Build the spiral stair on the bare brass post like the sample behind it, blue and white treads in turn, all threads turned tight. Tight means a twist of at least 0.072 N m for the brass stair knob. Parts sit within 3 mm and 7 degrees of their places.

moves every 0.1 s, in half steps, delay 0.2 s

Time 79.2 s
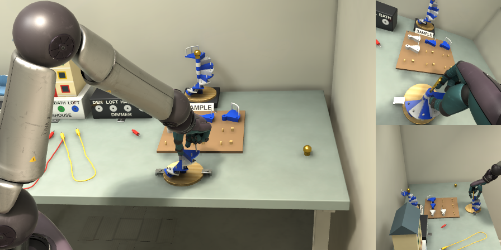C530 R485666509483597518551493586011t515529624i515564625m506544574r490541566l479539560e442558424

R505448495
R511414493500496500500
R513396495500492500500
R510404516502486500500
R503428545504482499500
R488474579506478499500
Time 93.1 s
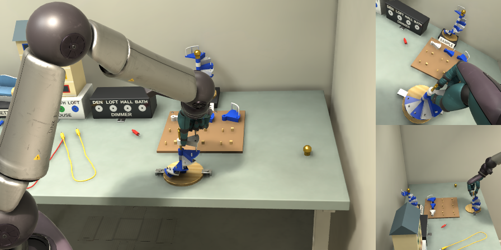C530 R485660510478597506519498598000t515537624i516557626m507543568r490541560l479541554e444559429

R499502494500526500500
R499504496
R500508498
R500508498
hold
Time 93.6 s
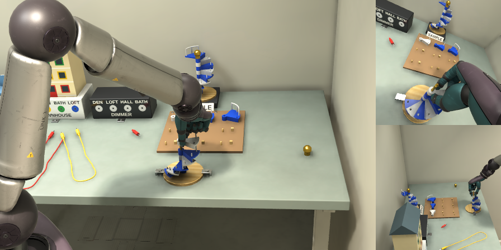C530 R485661510480597510535498594000t515537624i516557626m507543568r490541560l479541554e440557429

hold
R500500498
hold
hold
Rt501503499l500500501
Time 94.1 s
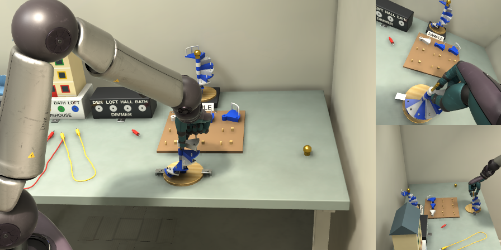C530 R485662509480597510535498594000t515537624i516557626m507543568r490541560l479541554e440558429

Rt500501500i500498500
Rt500499500i500501500l500500499
Rt500497500i500503500l500500499
Rt500495500i500505500
Rt500495500i499506500m500500502r500500502l501499502
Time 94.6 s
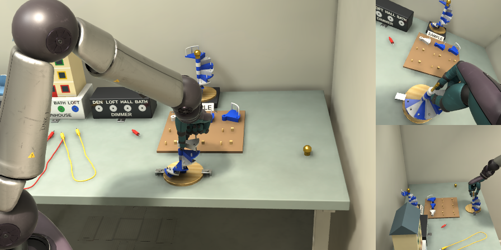C530 R485662510480597510535498594001t515535625i516559626m507543568r490541559l479541554e440558429

Ri499504500m500500505r500500503l501498503
Ri499501500r500500504
Rl500499502
Rm499500502r500500502l500500502
Rr500500502
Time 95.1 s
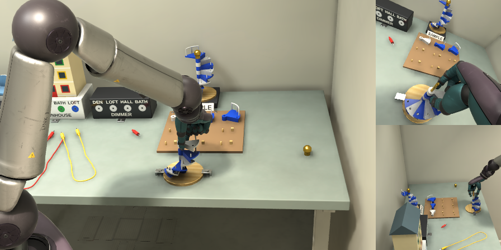C530 R485662509480597510535498594008t515530625i515564626m507543572r490541563l479539557e440558429

Rl500500502
Rm500500501r500499501
Rr500499501
hold
hold
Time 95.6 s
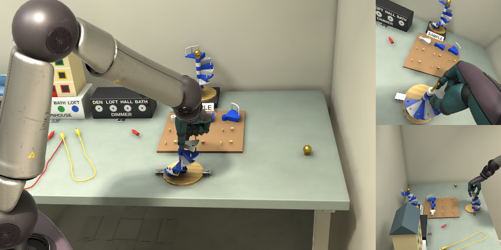C530 R485662509480597510535498594008t515530625i515563626m506543574r490540566l479539559e440558429

hold
hold
hold
hold
hold
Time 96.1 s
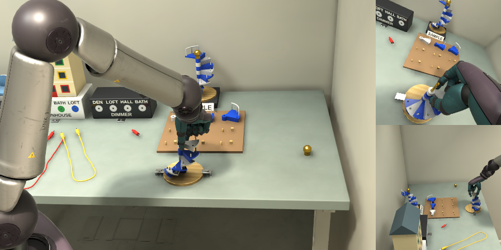C530 R485662509480597510535498594008t515530625i515563626m506543574r490540566l479539559e440558429

hold
hold
hold
R501476496t500499500i500501500
R505450495
R511418493500498498500
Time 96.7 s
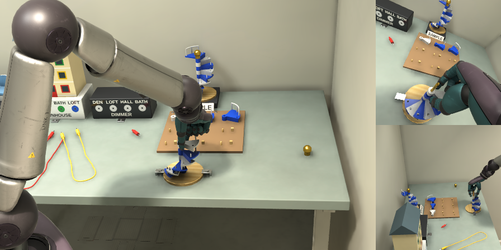C530 R485662509480597510535498594008t515530625i515563626m506543574r490540566l479539559e440557429

R516404500502496500500
R521420528504494499500
R523452562506492499500
R521492596508490498500
R519520613510490498500
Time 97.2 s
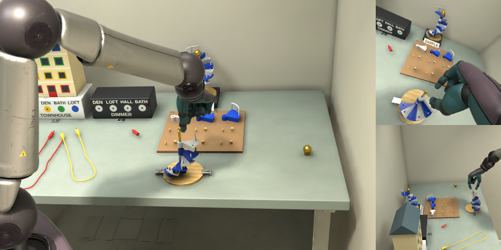C530 R488646511480597510533497594010t515529625i515564626m506543574r490540566l479539559e436556428

R514534618510490498500
R513538620512490497500
R513538620512492499500
R514538620512492499500
R514538620512492499500
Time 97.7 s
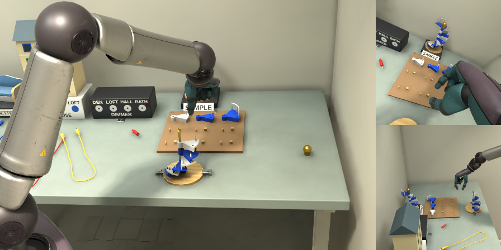C530 R492651536480597515525490596010t515529625i515564626m506543574r490540566l479539559e450566442

R514538620512492497500
R514540618512492497500
R514542616510492498500
R513556604502492500500
R511568588492492502500
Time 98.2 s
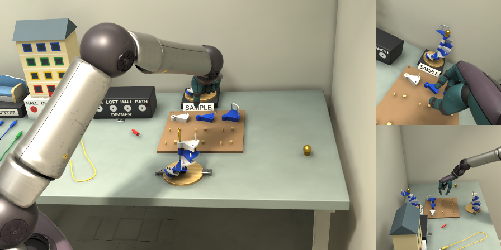C530 R495659563480596521518483597010t515529625i515564626m506543574r490540566l479539559e460583459

R505574556484494504500
R503564528480496503500
R499540506484498502500
hold
R500504498
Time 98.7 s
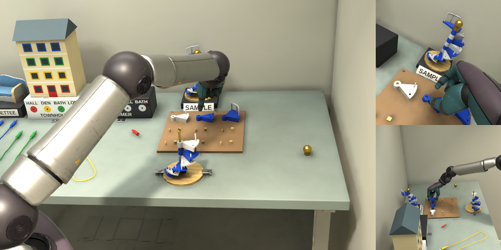C530 R497674578477597512514491599010t515529625i515564626m506543574r490540566l479539559e461601474

R501500496
hold
hold
hold
R500496498
R501496498
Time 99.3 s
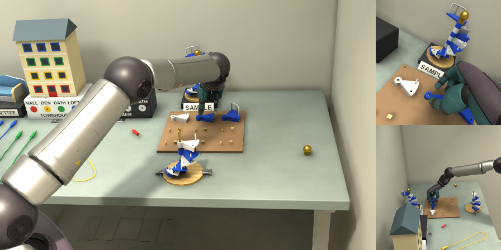C530 R497675578477597509514494599010t515529625i515564626m506543574r490540566l479539559e461602475

hold
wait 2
R499514496502498500500
R500528498t500502499i500497499
R500538498t500503500
R500534498i500498500
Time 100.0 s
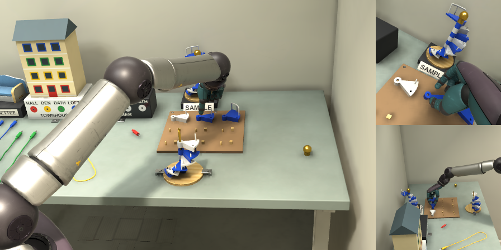C530 R497676578477597510513493599009t515529625i515564626m506543574r490540566l479539559e462603475

R499522496
hold
hold
Rt500505500i500494500
hold
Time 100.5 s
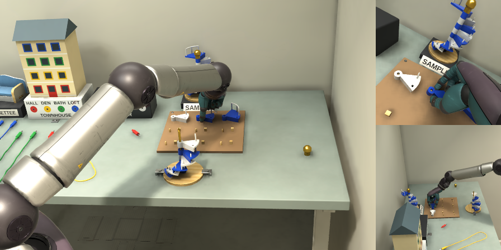C530 R497682578477597510513493599005t515532625i516562626m506543574r490540566l479539559e463605475

Rt500506500i501493500
Rt500502499i500496499
R500498498t500506498i501492497m500500498r500500499l500501499
Rm500500497r500500497l501501498
Rt500508498i501492498m500500497l501500497
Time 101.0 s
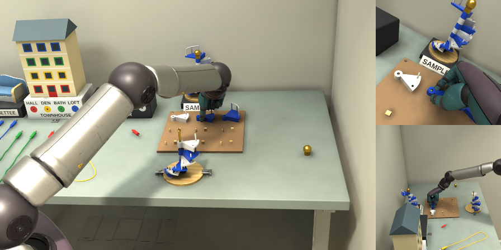C530 R497682578477597510513493599000t515535625i516557626m506543574r490540566l479539559e462605475

Rm500500497r500500497l501500497
Rt501508498m500500497r500500497
Rm500500497l500501498
hold
Ri502491497m500501498r499501498l500501499
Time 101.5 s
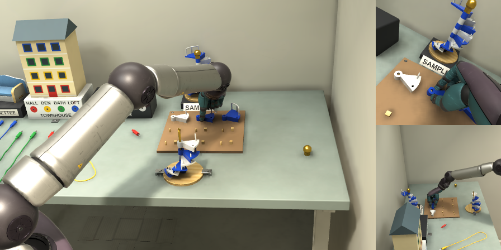C530 R497682578477597510513493599000t515536625i516557626m506543569r491540561l479540555e462605475

R500494498m500501498l500501499
R500480498m500501498l500501499
R499460496r500501499l500500499
R498432490
R497414480500498500500
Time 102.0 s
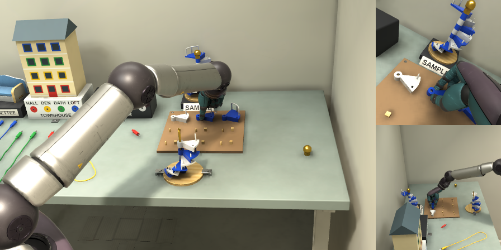C530 R497679578477597510513493599000t515536625i517556626m506545566r490541559l478541553e462604475

R493406454500496500500e483428465
R489406427500492500500t501506498i500494498e483412446
R483410403500490500500m500499501l500500501
R481414394500488500500t501507498r500500501
R480416392500488500500t501508498i501493498
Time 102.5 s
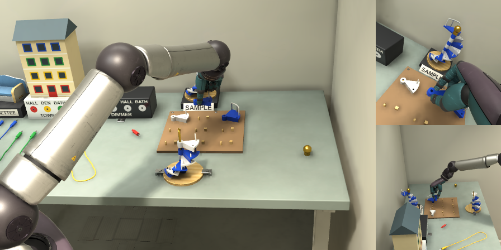C530 R496661567477597509509493599000t515536625i516556626m506544566r490542559l478541553e459588466

R480418392500488500500t501509497i501491497m500500499r500500499l501500500
R479426388499488502500t502510497i502490497m500501498r500501498l501500499
R478438382499488502500t502511497i502489496l500501498
R478460374499488502500t502512497i502488496m500501498r500501498
R477476370500488500500m500500498l500501498
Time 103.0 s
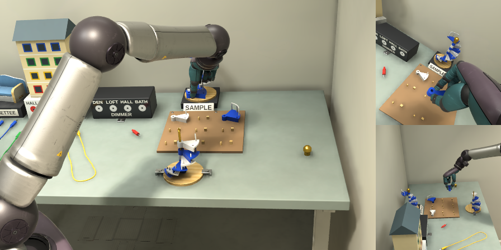C530 R491644544476597507501493600000t515536624i516556626m506545565r490542558l479541553e453570448

R476490368500488500500r500501498
R475496372498488500500
R480500392498490500500
R484500415499492502500
R492500450
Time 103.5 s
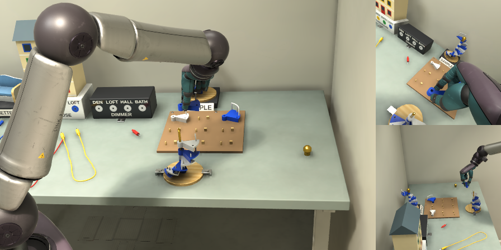C530 R486641517476597505492493599000t515537625i516556626m506545563r490543556l478542551e445560431

R496500476t501510497i501490497m500500499
R498500492500498500500t501506498i501493498m501500500r499500501l500500501
Ri501494498m500500502r500499502l501499502
Rm500499503r500499503
R500500498m499499503l501499502
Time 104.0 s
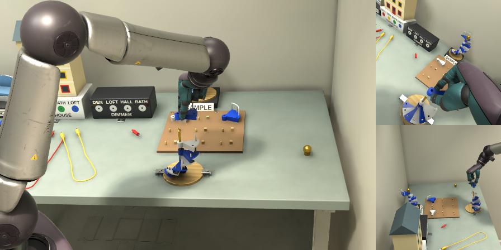C530 R485642510475597505490493599000t515536625i516556626m507545564r490543557l478542552e443559428

R498514499500504498500r500499502
R498530499499508496500
R496536499
R497532497501504498500
R500526498
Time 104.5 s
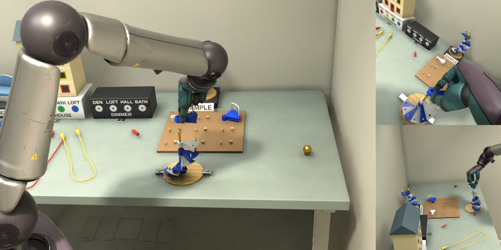C530 R485646510477597505493493600000t515536625i516557626m506544567r490541560l479541554e443559429

R500526498
R500528498
R499532496
R499526496
hold
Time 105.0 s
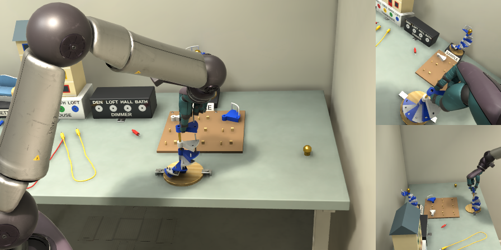C530 R485652510477597506494493600000t515536625i516557626m506544567r490541560l479541554e446560429

R500504498
hold
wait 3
R498500499
hold
hold
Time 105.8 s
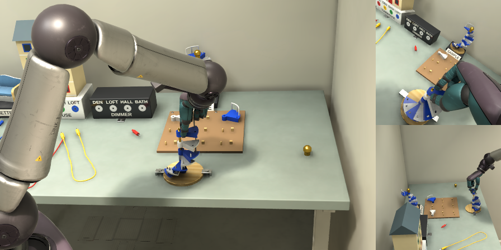C530 R485654510477597506494493600000t516536625i516557626m506544567r490541560l479541554e447561429

hold
R500502498500492500500
R500506500500486500500
R500510500
R500514498500492500500
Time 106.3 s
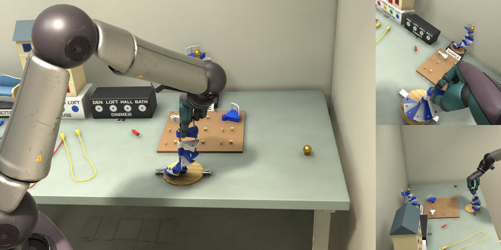C530 R485654510477597505491493599000t516536625i516557626m506544567r490541560l479541554e448562430

R500516498500496500500
R498518499500496500500
R498514499500496500500
hold
hold
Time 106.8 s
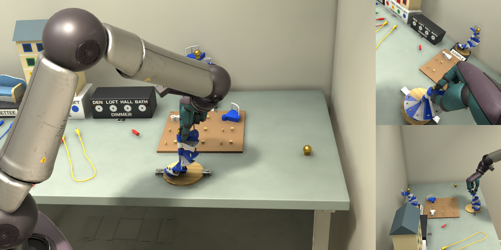C530 R485658511477597504486493599000t516536625i516557626m506544567r490541560l479541554e451563431

Rt500505499i501493498m500500501l500500501
hold
Rt500504499i501494498
Rt500501499i500498499l500500499
Rt500499500i500501500m500500499
Rt500497500i500503500
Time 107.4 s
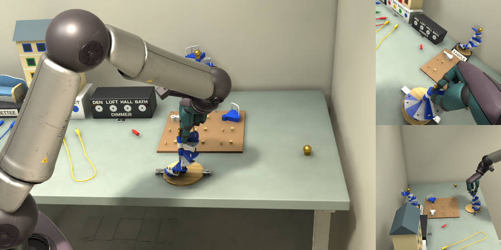C530 R485658511477597503485493599000t515536625i516557626m506544567r490541560l478541555e451563431

Rt500495500i499505500
hold
hold
Rt500497500i500501500
R500496498t500494500i500505499m500500502r500500501l500500501
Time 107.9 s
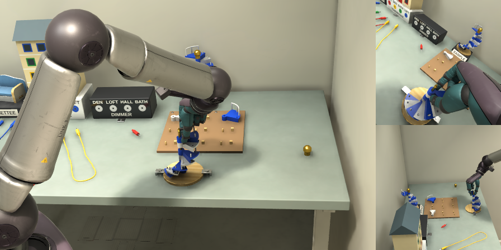C530 R485658511477597503485493599006t516532624i515562626m506544567r490541560l478541554e451563431

R501476498t500493500i500504499r500499503l500500502
R506452499i500503500m500501504r500499505l500500503
R515422503500502500500t499500500i499500500l500500502
R519412512500506500500t500503500i500499500m500500502l500500502
R513438544502508501500m500500502r500500502
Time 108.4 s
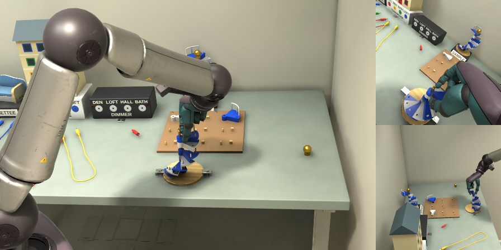C530 R486654511477597503485493599015t515525624i515566626m506544570r490540564l478541556e449562430

R499478581506512501500t500502500i500499500m500500502l500500501e506510535
R487516608507512502500m500500502l501499502e520522551
R481532618508512500500m500500502e522528556
R479536616508512500500
R479538616508512500500
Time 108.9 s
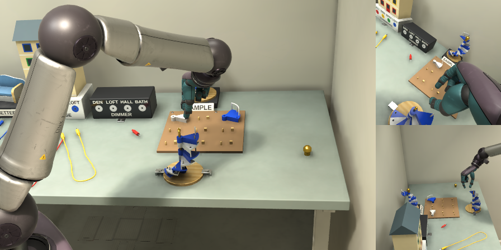C530 R487646525476597508492490599011t515529624i515565626m506544573r490540566l479540559e450564437

R479536616508512500500
R479538616510512500500
R479538616510514500500
R479538616510514500500
R479538618508514500500
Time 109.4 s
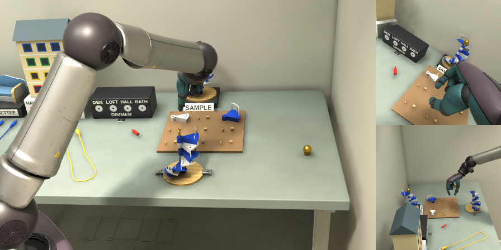C530 R482654551477596515500485599011t515529624i515565626m506544574r490540566l479539559e455573451

R478542614506512501500
R481556601498512500500
R485570584490512500500
R490572554482510500500
R496562526480506501500
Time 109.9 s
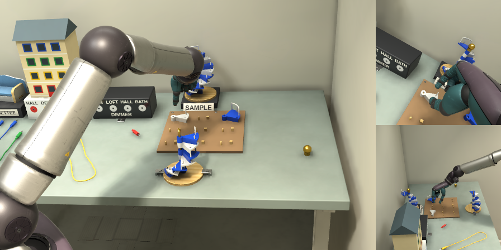C530 R478665576477595519510482598011t515529624i515565626m506544574r490540566l479539559e454585468

R499538506486504501500
R500518498
hold
hold
hold
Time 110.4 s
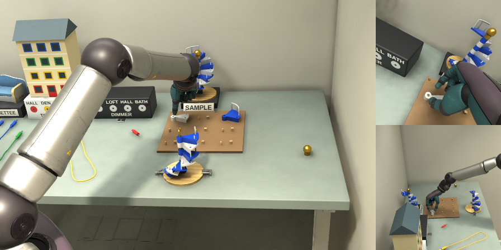C530 R477675581477597510514493599011t515529624i515565626m506544574r490540566l479539559e451592476

R501514498500498500500
R501528498t500501500i500499500
R501538496t500505499i500495499r500500499
R499532496t500503500i500497500r499500500
R499520496t500504499i500496499r500500499
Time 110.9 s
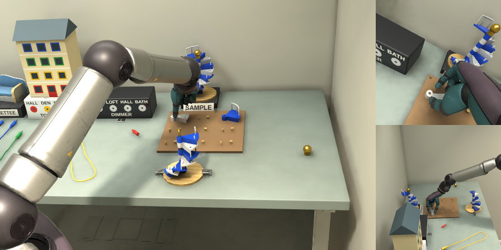C530 R477679581477597510513493599009t515530624i515564625m506544574r490540566l479539559e452594477

Rt500498500i500501500r500500501
Rt500499500i500501500r501500500
Rt499502501i500497501r500500501
Rt500503501r499500500
Rt500504500i501495500r499500500
